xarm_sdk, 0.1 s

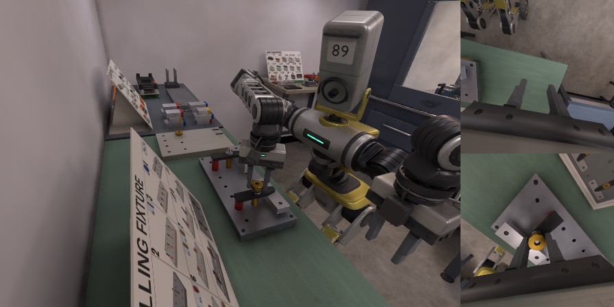R 407 86 72, 0 0 -100, 80 -60 0, 32. L 329 376 119, 0 0 -100, 8 100 0, 42. Base. Camera 722 474 449, -43 -75 -50, -88 47 6
right.set_servo_cartesian([407.2, 85.9, 71.9, -179.9, 0.0, 53.3])
right.set_gripper_position(249)
left.set_servo_cartesian([329.2, 376.3, 118.8, 180.0, 0.0, 175.2])
left.set_gripper_position(321)
base.move(0.0, 0.0, 0.0)

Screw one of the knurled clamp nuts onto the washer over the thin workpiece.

right.set_servo_cartesian([407.6, 85.6, 71.9, -179.9, -0.1, 47.3])
right.set_gripper_position(127)
left.set_servo_cartesian([329.3, 376.2, 118.8, 180.0, 0.0, 175.2])
base.move(0.1, 0.0, 0.0)
